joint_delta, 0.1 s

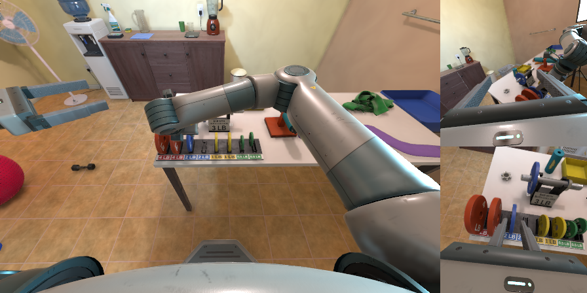R joints 90 -2 -93 109 -125 99 109, 561 135 138, 58 0 -81, 1 -100 0, 36. L joints -1 58 35 131 -79 56 -16, 510 358 349, 72 -67 -16, -69 -72 -6, 128. Torso joints 658. Base. Camera 131 3 573, 64 -1 -77, -1 -100 0

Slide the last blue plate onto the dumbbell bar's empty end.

R474500475478469474493500 B500500500
